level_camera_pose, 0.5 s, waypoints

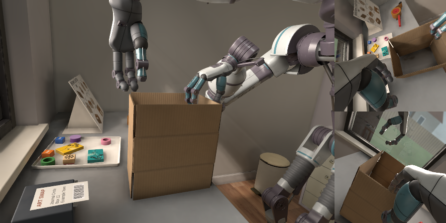R 140 145 703, -17 98 -6, -93 -18 -32, 60, tips 21 17 153, 30 98 154, 5 98 154. L -70 47 468, 26 88 -39, 49 -47 -73, 40, tips 22 -28 153, 30 -88 154, 5 -88 154. Base. Camera 1177, 2 25 97, 100 -7 0
R535536426483598494407482468060t500500500i500500500m500500500 L483512367526588461549453427040t500500500i500500500m500500500 B500500500

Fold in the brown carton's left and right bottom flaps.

Rm500499500 L483512367526588461549453427041t510495501i500492500m500497501
